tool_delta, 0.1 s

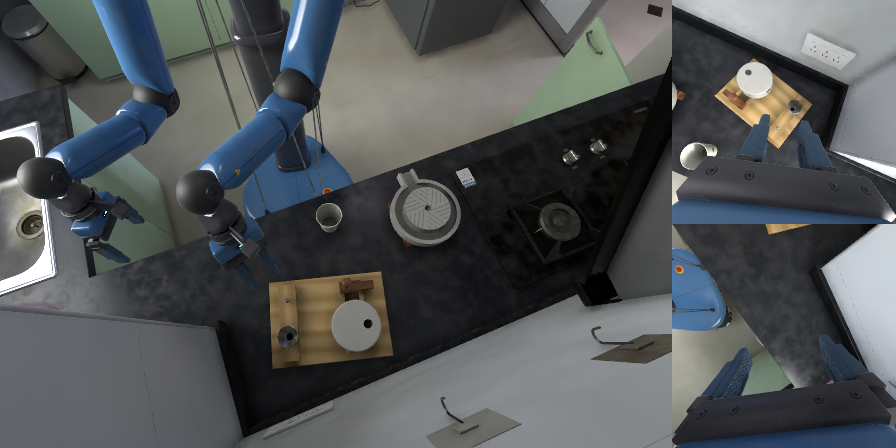R -483 763 226, 15 96 -21, -2 -21 -98, 94. L -152 704 131, 33 82 -46, -81 0 -58, 40. Base. Camera 1036, 0 95 32, 100 0 0

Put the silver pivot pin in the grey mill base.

R520507496497505467500 L500500500500500500500 B500500500
